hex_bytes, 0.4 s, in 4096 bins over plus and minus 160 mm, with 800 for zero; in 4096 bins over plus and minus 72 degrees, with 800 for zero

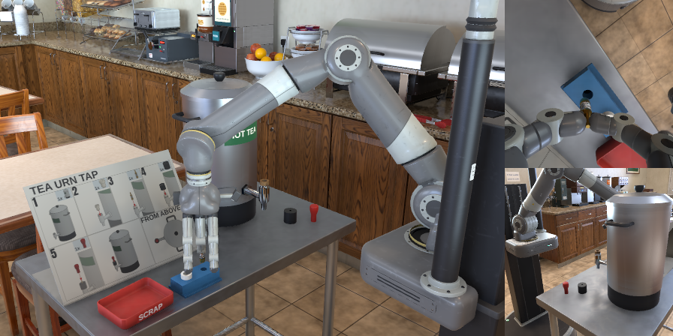R -128 665 1199, 1 100 -6, 7 -6 -100, 1, tips 0 -15 157, 30 100 175, 0 9 159, -30 99 175. Camera 759, 0 35 94, 100 0 0

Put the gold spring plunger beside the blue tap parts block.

80A8138387E9803800FFF800800800800800800800800800800800800
